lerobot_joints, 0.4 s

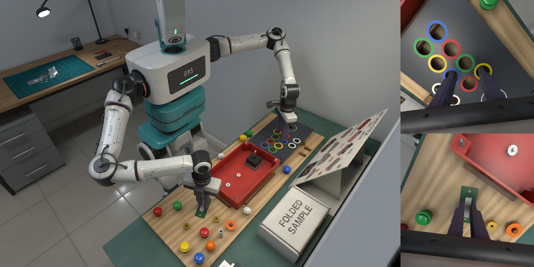R joints 61 49 -75 106 -109 89 -59, 431 -228 828, -1 0 -100, 91 41 -1, 13. L joints 101 55 -124 101 -88 65 -83, 451 312 841, 0 0 -100, -80 60 0, 51. Torso joints 376. Base. Camera 813 -588 1681, -54 51 -67, 72 70 -4
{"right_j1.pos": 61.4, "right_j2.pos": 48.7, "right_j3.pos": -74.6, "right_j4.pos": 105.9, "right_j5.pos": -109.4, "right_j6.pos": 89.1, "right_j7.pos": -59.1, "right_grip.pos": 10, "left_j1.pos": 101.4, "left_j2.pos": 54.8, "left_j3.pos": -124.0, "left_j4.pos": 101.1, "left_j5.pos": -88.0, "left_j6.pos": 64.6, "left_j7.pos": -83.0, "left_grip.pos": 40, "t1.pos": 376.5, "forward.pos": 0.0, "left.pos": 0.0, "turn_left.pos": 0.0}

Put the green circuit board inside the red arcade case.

{"right_j1.pos": 65.5, "right_j2.pos": 49.2, "right_j3.pos": -72.0, "right_j4.pos": 108.5, "right_j5.pos": -105.1, "right_j6.pos": 94.3, "right_j7.pos": -57.5, "right_grip.pos": 0, "left_j1.pos": 101.4, "left_j2.pos": 54.8, "left_j3.pos": -124.0, "left_j4.pos": 101.0, "left_j5.pos": -88.0, "left_j6.pos": 64.6, "left_j7.pos": -83.0, "left_grip.pos": 32, "t1.pos": 376.5, "forward.pos": -0.1, "left.pos": 0.0, "turn_left.pos": 0.0}
